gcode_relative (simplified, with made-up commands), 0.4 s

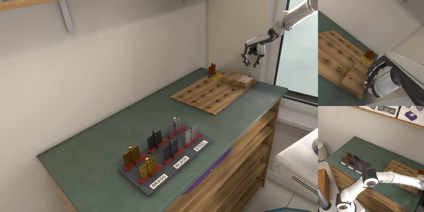R 699 -302 137, 7 2 -100, 97 23 7, 23, tips 21 44 177, 34 89 178, 9 89 178, -14 58 94, -30 56 84. Base. Camera -154 782 671, 76 -39 -51, -51 -85 -11

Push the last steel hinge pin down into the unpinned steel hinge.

G91 G1 X0.4 Y-0.3 Z-3.1 A0.0 B0.0 C0.0 S23.7
